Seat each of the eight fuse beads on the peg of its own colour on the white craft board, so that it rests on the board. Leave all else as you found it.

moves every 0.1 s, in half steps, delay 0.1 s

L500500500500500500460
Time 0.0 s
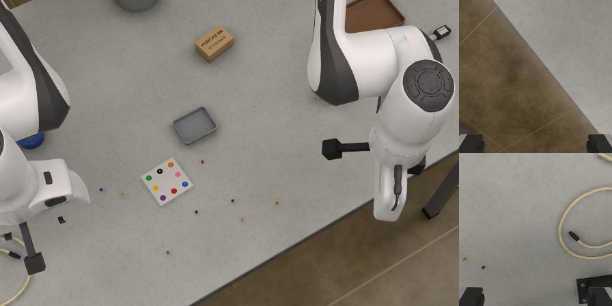C564 R426778351504600498405503468080e389648429 L569771371499600499513501599080e549674481

L491504500499498503460
L480508500498494505460
L463514501498490510460
L447520500496486515460
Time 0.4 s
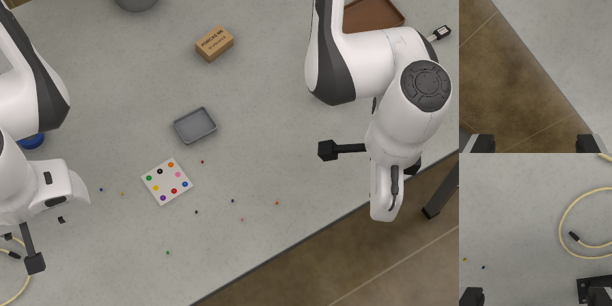C564 R426778351504600498405503468080e389648429 L566773371496600498510502600056e549674481

L435528501494482520463
L426532501493478523500
L419532500494478525500
L415532501494478525500
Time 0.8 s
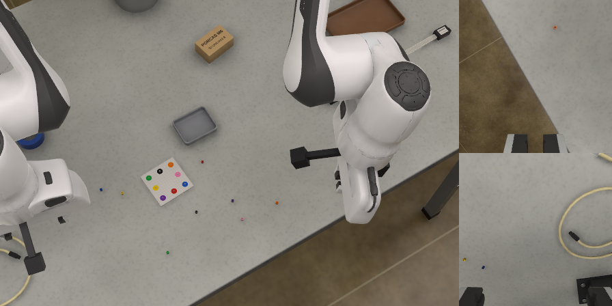C564 R426778351504600498405503468080e389648429 L550779372481598492494507600012e548674481

L418534502494476525500
L419534502494476525500
L419534502492478526500
L419532500492478526500
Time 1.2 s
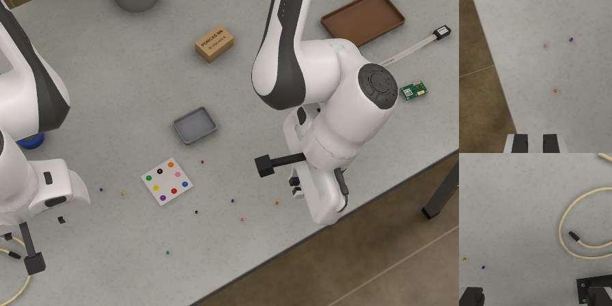C564 R426778351504600498405503468080e389648429 L532786372466592483474509596012e546676479

L417532501494478525500
L417532501494478525500
L419534502492478526500
L421536501492478526500
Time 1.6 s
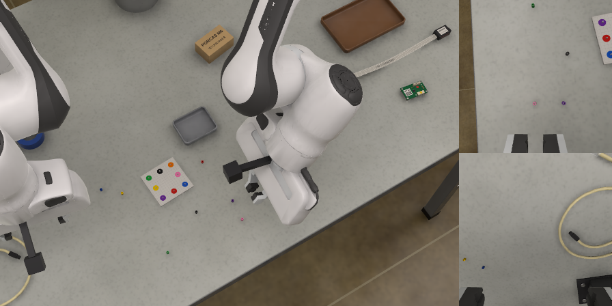C564 R426778351504600498405503468080e389648429 L512794372452582469454507589012e548681475

L423534500494478525500
L427534498496480524500
L441530501496484520500
L461522500495488513500
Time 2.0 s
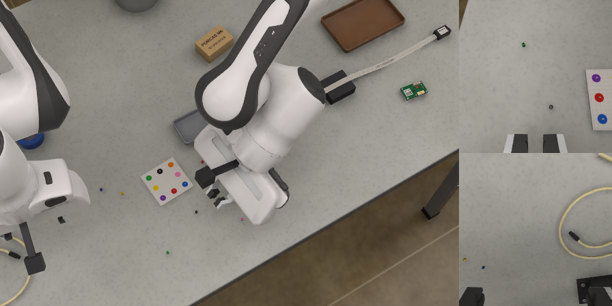C564 R426778351504600498405503468080e389648429 L497801372445573459442502581012e552690470

L477512497497492508500
hold
L496502500
hold
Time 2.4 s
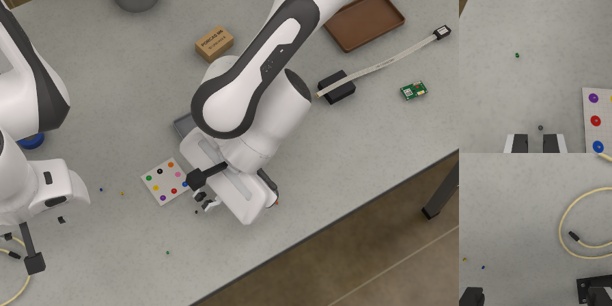C564 R426778351504600498405503468080e389648429 L493803372444569454437501578012e558699467

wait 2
L495508498
L489518496
L486528498
L489528496
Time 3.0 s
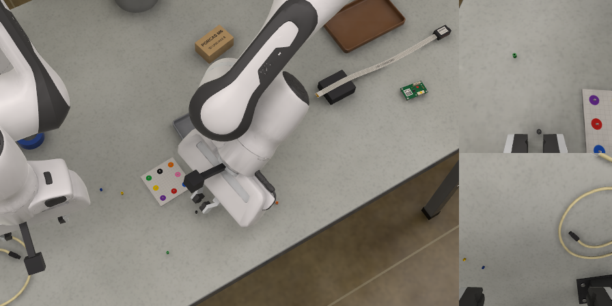C564 R426778351504600498405503468080e389648429 L492805371444569455438500578012e557701466

L489524496
L492516497
L496512500
L500506500
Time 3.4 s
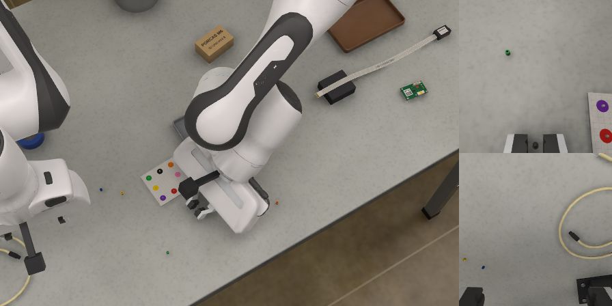C564 R426778351504600498405503468080e389648429 L490810371444569455438500578012e556707464

hold
hold
L500502500501500502497
L500502500501500502497
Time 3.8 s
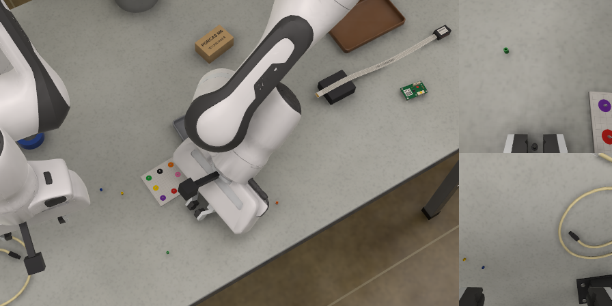C564 R426778351504600498405503468080e389648429 L490811371444569455438500578012e556708463

L500500500
L499498498500500500497
hold
L500500500
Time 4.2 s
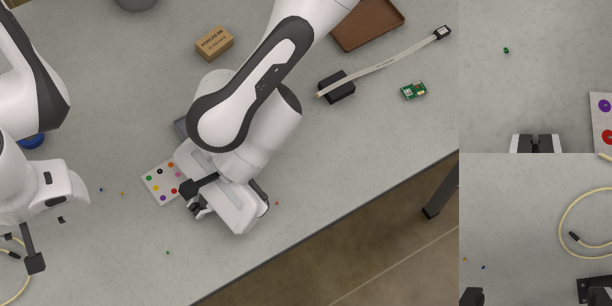C564 R426778351504600498405503468080e389648429 L490811371443569455438500578004e556708463

hold
hold
L500492500
L497482503
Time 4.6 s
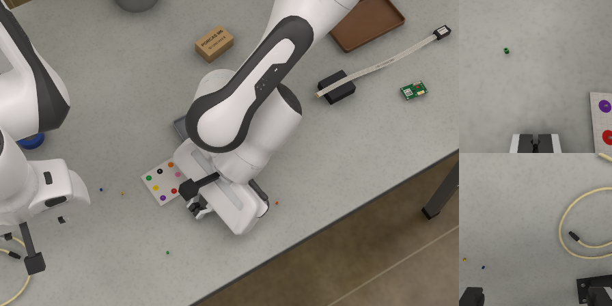C564 R426778351504600498405503468080e389648429 L490811371443569455438500578004e556708463

L485472516500506500500
L471470533500512500500
L452476555500516500500
L442486570500520500500
